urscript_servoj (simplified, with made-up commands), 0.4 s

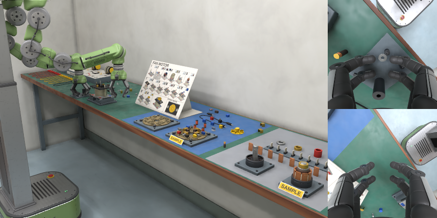R joints 24 -21 72 53 132 132 -33, 444 -359 108, -1 0 -100, -78 62 1, 34, tips 19 -25 147, 18 25 147, -18 25 147, -18 -25 147. L joints -11 -28 62 56 36 -110 -1, 425 128 5, 0 -1 -100, -68 74 0, 27, tips 18 21 131, 18 -21 131, -18 -22 130, -18 21 130. Torso joints 750. Base. Camera -586 -2053 641, 60 74 -30, 78 -63 -2
right: servoj([0.4157, -0.3652, 1.2520, 0.9298, 2.2990, 2.2980, -0.5840])
right: rq_move(187)
right: set_thumb([0.019, -0.025, 0.147])
right: set_index([0.018, 0.025, 0.147])
right: set_middle([-0.018, 0.025, 0.147])
right: set_ring([-0.018, -0.025, 0.147])
left: servoj([-0.1930, -0.4887, 1.0866, 0.9838, 0.6312, -1.9273, -0.0106])
left: rq_move(201)
left: set_thumb([0.018, 0.021, 0.131])
left: set_index([0.018, -0.021, 0.131])
left: set_middle([-0.018, -0.022, 0.130])
left: set_ring([-0.018, 0.021, 0.130])
set_torso([0.750])
set_base([0.000, 0.000, 0.0000])

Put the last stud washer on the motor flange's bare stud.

right: rq_move(186)
left: servoj([-0.1950, -0.4895, 1.0858, 0.9841, 0.6305, -1.9256, -0.0095])
left: rq_move(234)
left: set_thumb([0.018, 0.014, 0.131])
left: set_index([0.018, -0.010, 0.131])
left: set_middle([-0.018, -0.011, 0.130])
left: set_ring([-0.018, 0.011, 0.130])
set_base([0.000, 0.000, 0.0001])
